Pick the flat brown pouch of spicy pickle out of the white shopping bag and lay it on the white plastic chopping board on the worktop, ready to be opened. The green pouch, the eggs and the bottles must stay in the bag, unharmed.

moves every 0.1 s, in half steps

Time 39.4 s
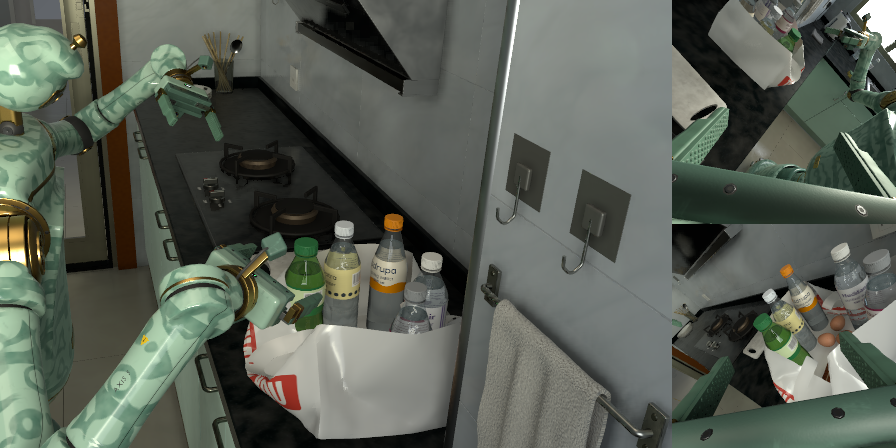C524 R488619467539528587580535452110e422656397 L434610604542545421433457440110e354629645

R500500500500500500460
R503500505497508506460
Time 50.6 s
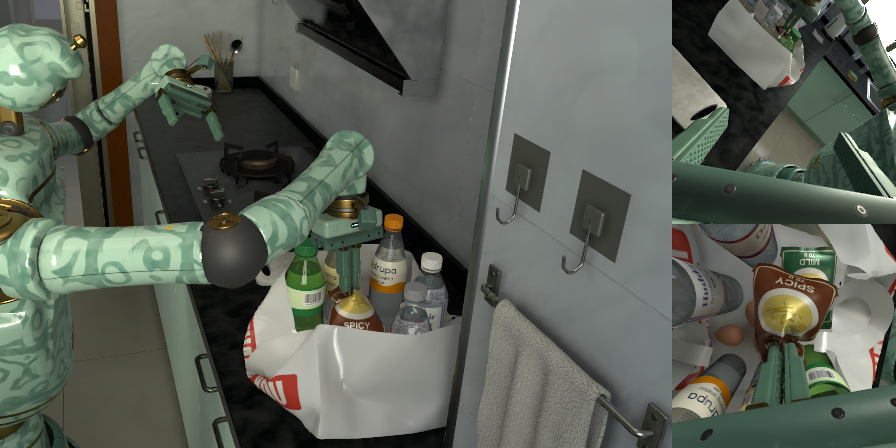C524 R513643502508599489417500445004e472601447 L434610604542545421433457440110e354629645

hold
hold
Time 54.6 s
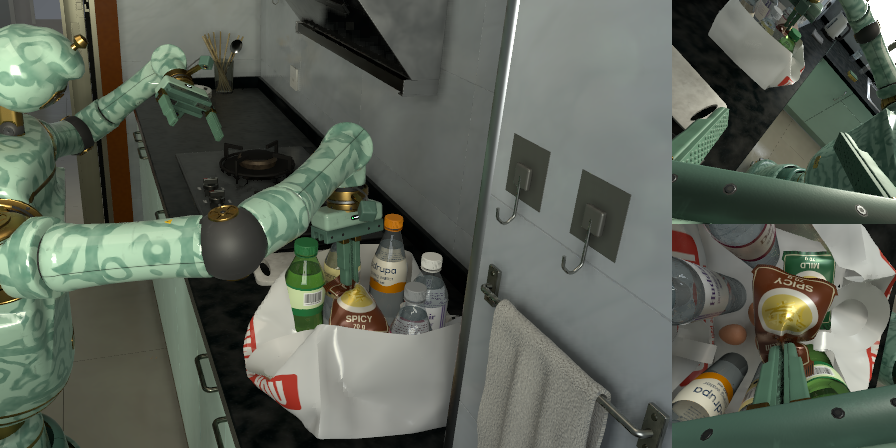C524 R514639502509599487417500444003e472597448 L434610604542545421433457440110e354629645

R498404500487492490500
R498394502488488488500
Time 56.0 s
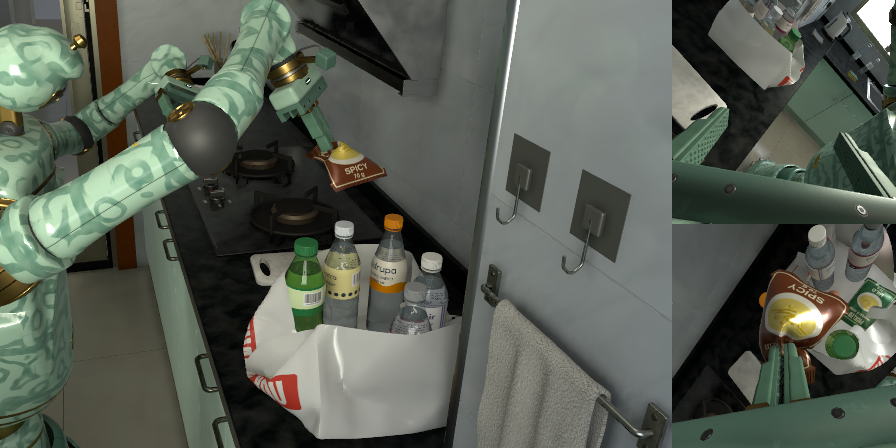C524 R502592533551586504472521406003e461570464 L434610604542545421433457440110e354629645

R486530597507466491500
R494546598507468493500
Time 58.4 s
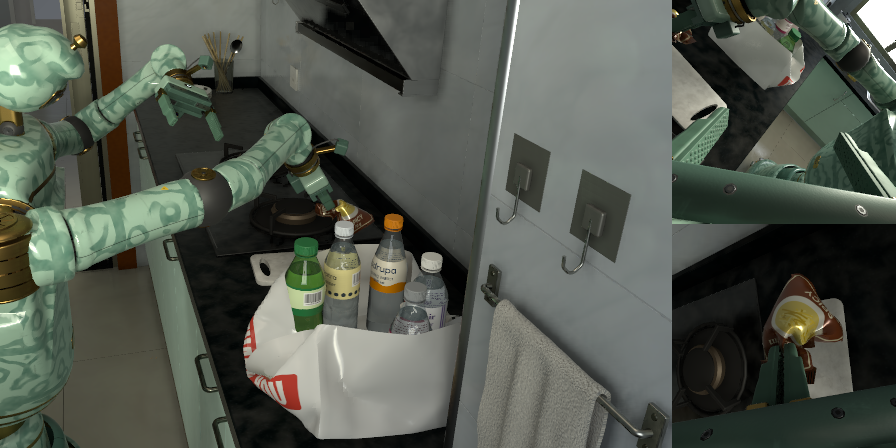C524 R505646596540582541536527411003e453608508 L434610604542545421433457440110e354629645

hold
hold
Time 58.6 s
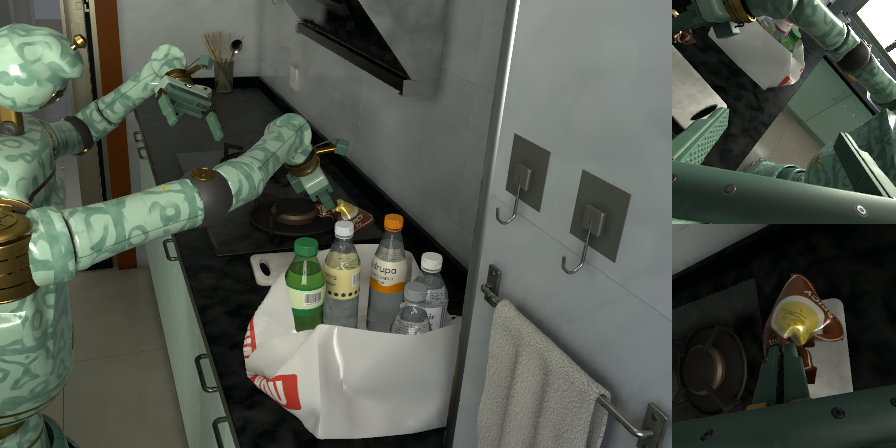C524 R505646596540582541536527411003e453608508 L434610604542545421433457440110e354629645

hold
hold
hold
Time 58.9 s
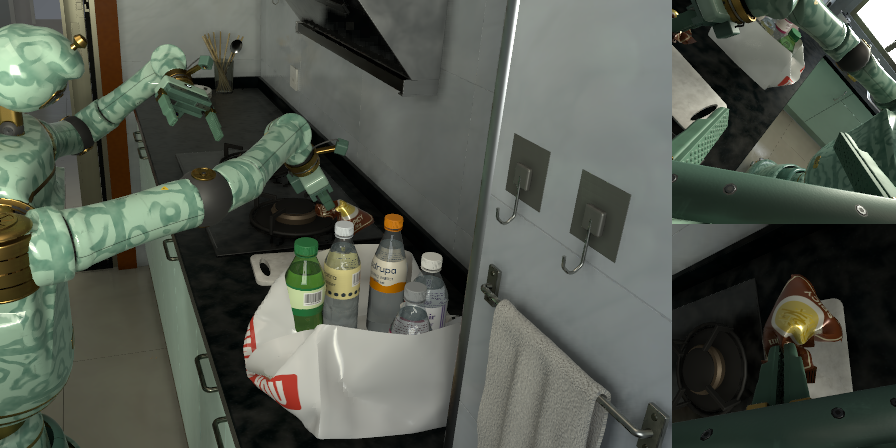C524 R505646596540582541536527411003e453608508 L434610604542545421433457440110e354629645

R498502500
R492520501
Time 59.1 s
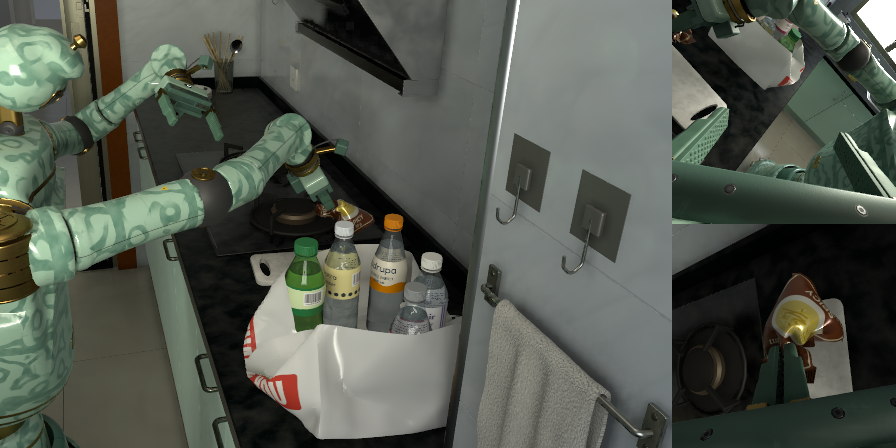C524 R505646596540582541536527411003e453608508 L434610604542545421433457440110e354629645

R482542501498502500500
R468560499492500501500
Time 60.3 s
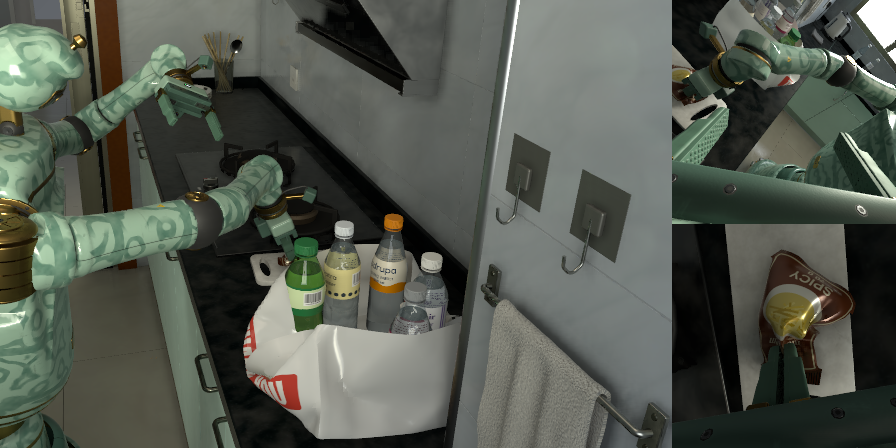C524 R486677593530593523536511407003e449621511 L434610604542545421433457440110e354629645

hold
R498504500
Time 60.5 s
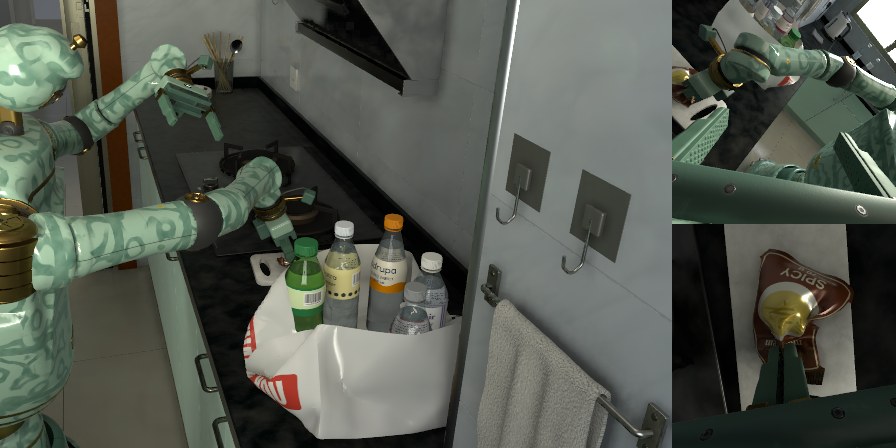C524 R485677593530593522536510407003e449621511 L434610604542545421433457440110e354629645

hold
hold
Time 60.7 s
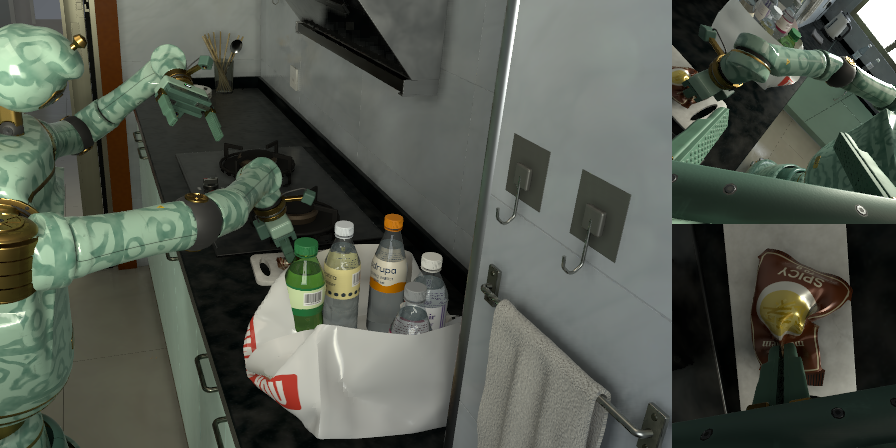C524 R485678593530593522537510407003e449621511 L434610604542545421433457440110e354630645

R500502500500500500540
R500500500500500500540
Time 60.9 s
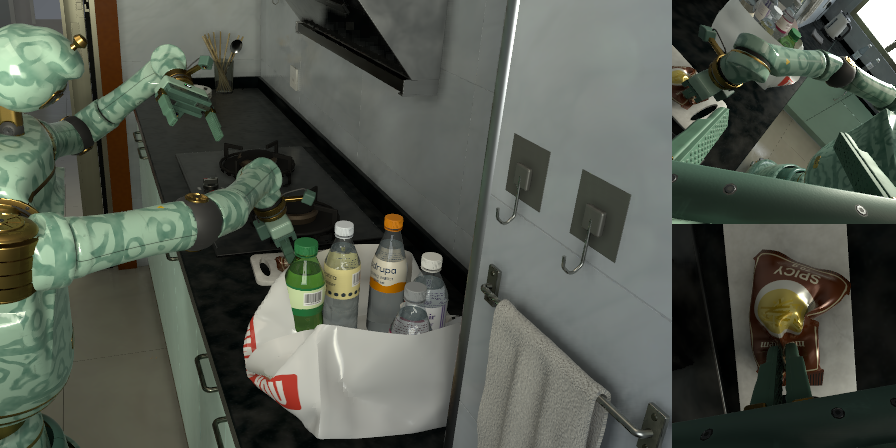C524 R485678593530593522536510407021e449621511 L434610604542545421433457440110e354629645

R500500500500500500537
hold
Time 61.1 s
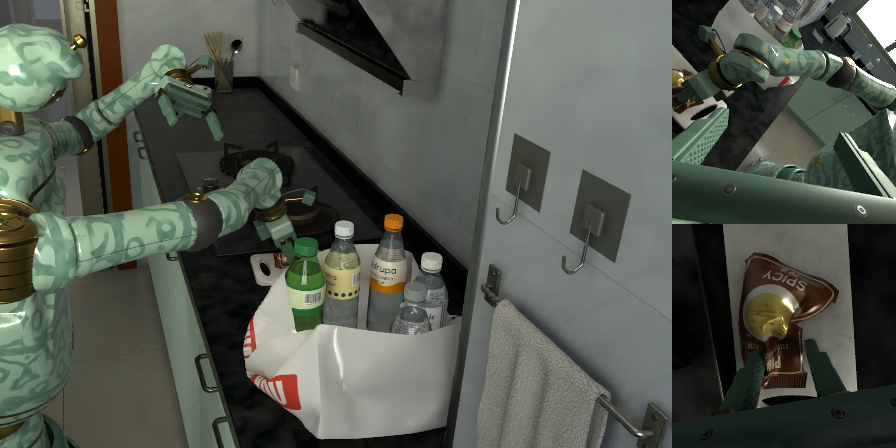C524 R485678593530593522537510407048e448621512 L434610604542545421433457440110e354629645

hold
hold
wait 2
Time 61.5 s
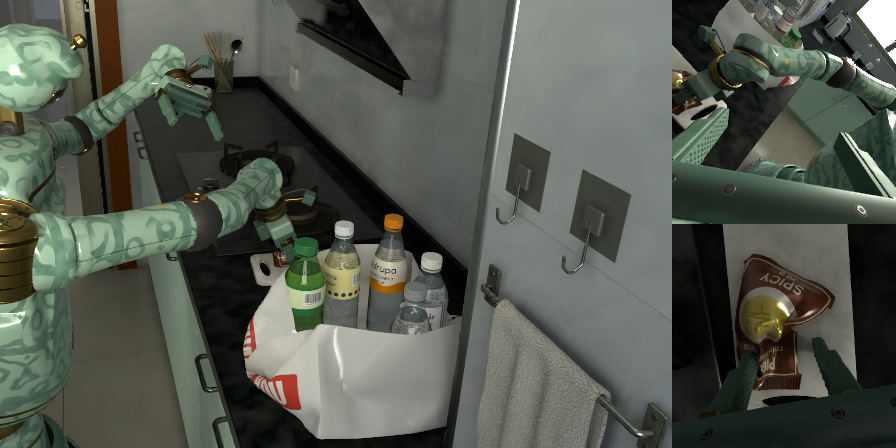C524 R485678593530593522537511408058e448621512 L434610604542545421433457440110e354629645

R498492498
R494470499504502499500
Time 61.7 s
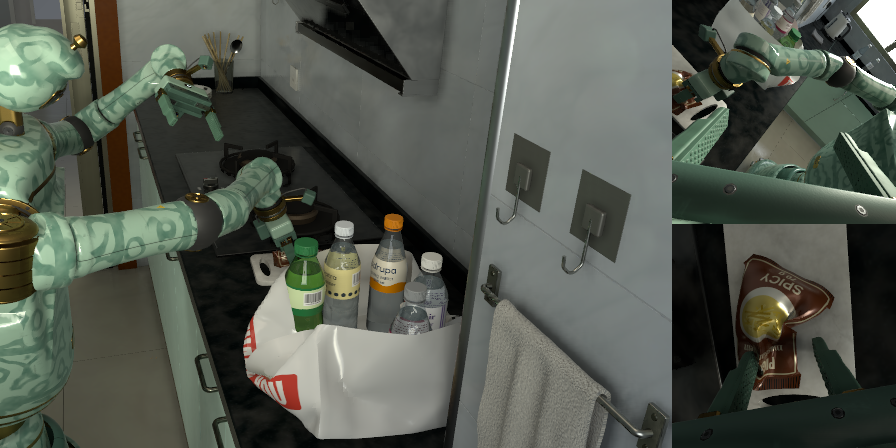C524 R485677593530593523536511407058e449621511 L434610604542545421433457440110e354629645

R490446497510502497500
R489428490515500494500e548478450
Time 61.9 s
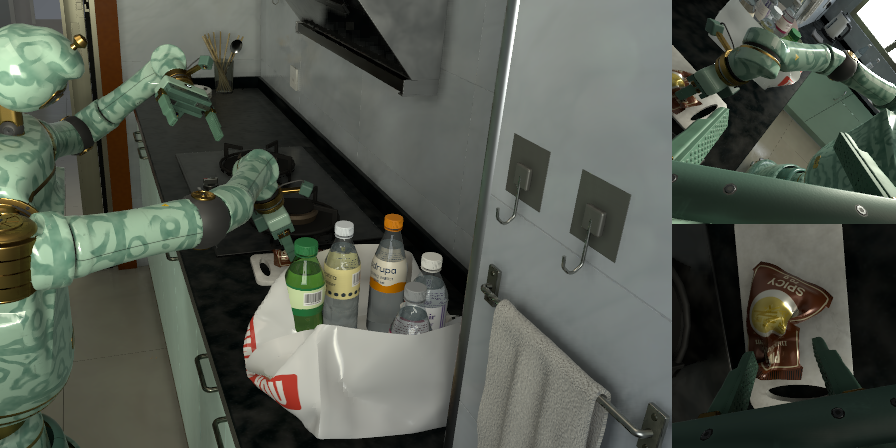C524 R484671593532591526536514408058e452619508 L434610604542545421433457440110e354629645

R490416482520498489500
R491402476527498484500
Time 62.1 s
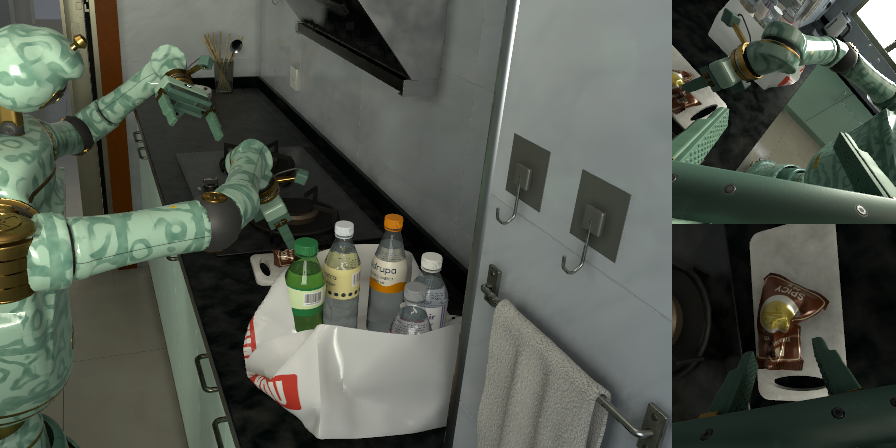C524 R483661591536587534538520409058e458616502 L434610604542545421433457440110e354630645

R490398470529498482500e550450422
R491402468529498482500e539450429
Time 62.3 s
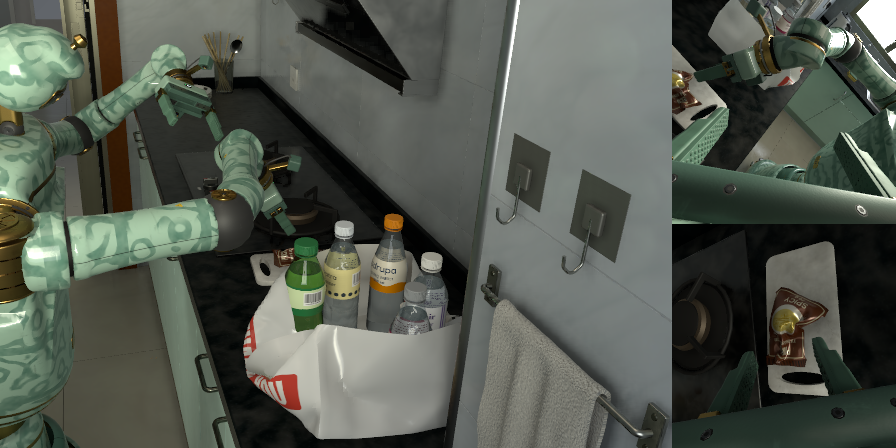C524 R482651587542580543540527412058e463612493 L434610604542545421433457440110e354629645

R492412473525498483500e527450439
R493434479518498487500e516456458
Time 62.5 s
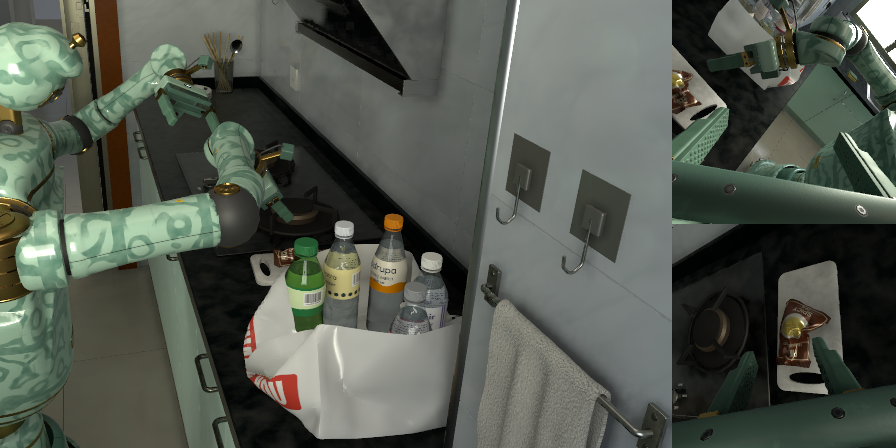C524 R481642585546573550542532415058e466606487 L434610604542545421433457440110e354629645

R496454487514498490500
R499476494
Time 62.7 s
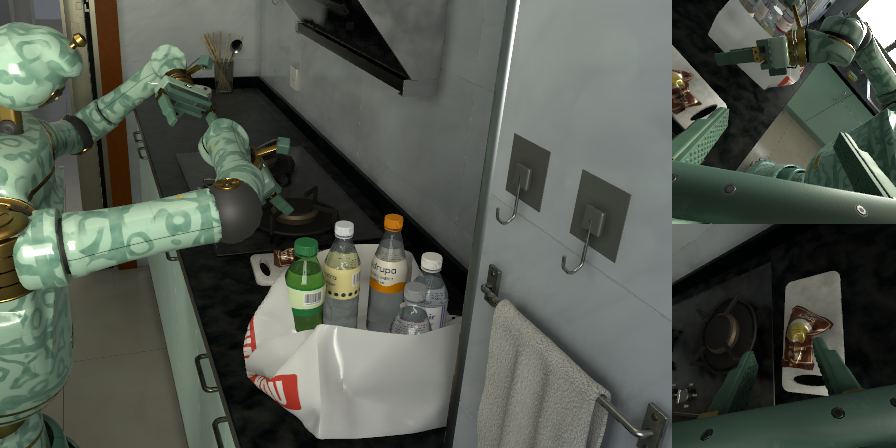C524 R481638584548570553543534417058e468603483 L434610604542545421433457440110e354629645

hold
hold
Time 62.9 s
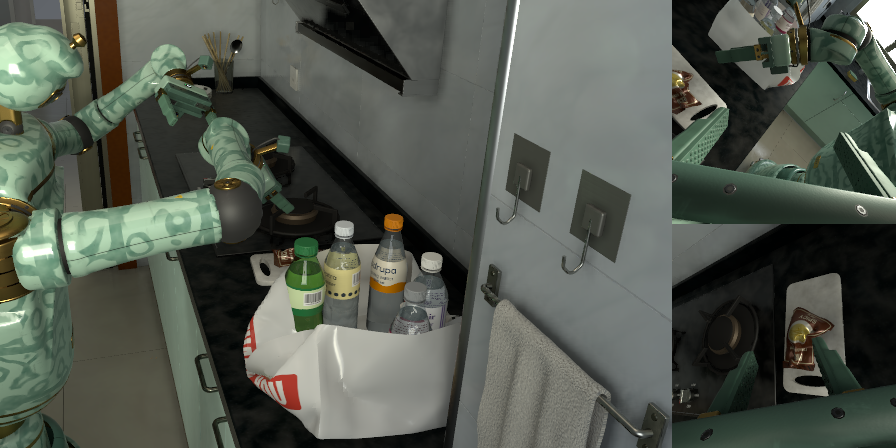C524 R481638583548570553543534417058e468603483 L434610604542545421433457440110e354629645

hold
hold
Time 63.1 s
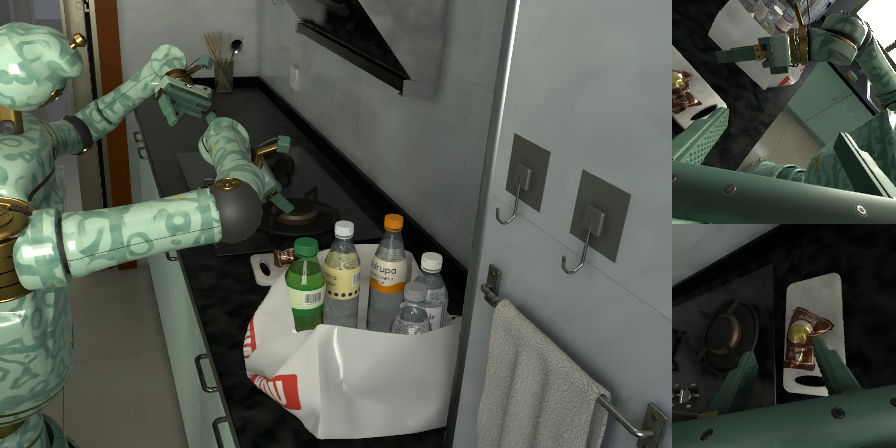C524 R481638584548570553543534417058e468603483 L434610604542545421433457440110e354629645

hold
hold
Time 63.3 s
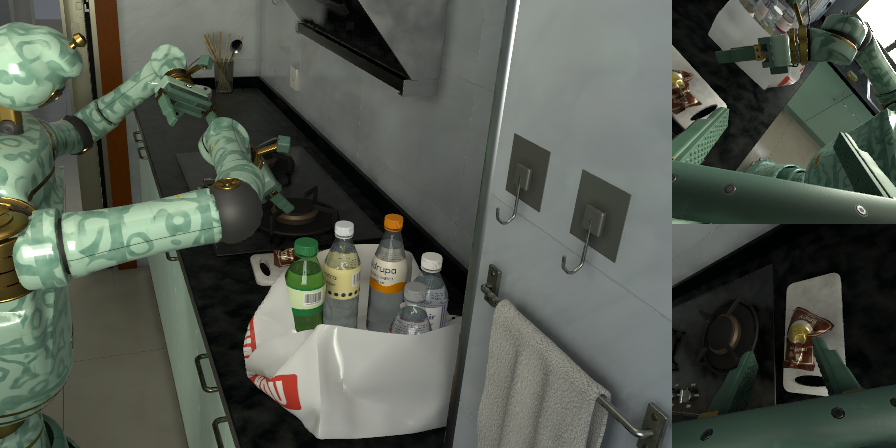C524 R481638583548570553543534417058e468603483 L434610604542545421433457440110e354629645

hold
hold
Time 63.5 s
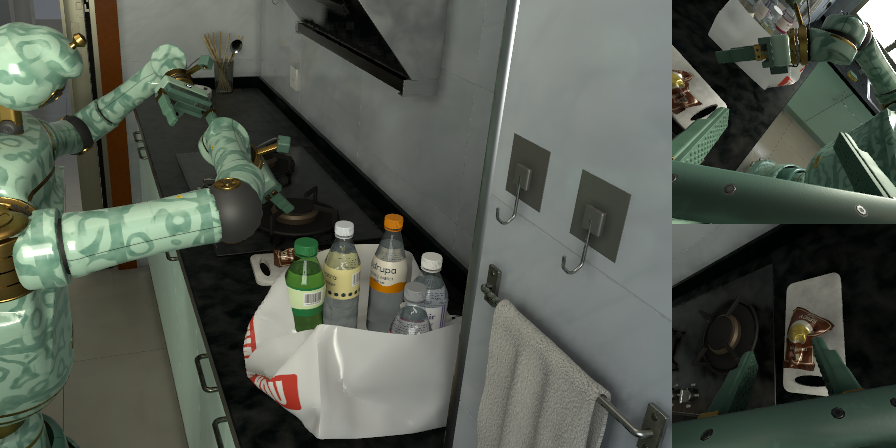C524 R481638584548570553543534417058e468603483 L434610604542545421433457440110e354629645

done
